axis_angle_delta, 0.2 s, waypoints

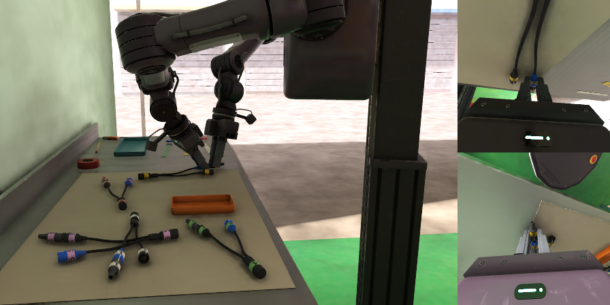R 344 -130 844, 14 27 -95, -69 72 10, 15. L 373 -101 844, -35 -44 -83, 68 -73 11, 16. Base. Camera 39 1026 1136, 22 -95 -22, -97 -22 0

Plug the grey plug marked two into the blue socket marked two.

right position: 0.2 0.2 0.0; rotation: 0.71 -0.70 -0.03 0.7; gripper: 0.0
left position: -0.2 -0.1 0.0; rotation: -0.82 0.47 -0.33 0.4; gripper: 0.0
base: 0.0 0.0 0.0
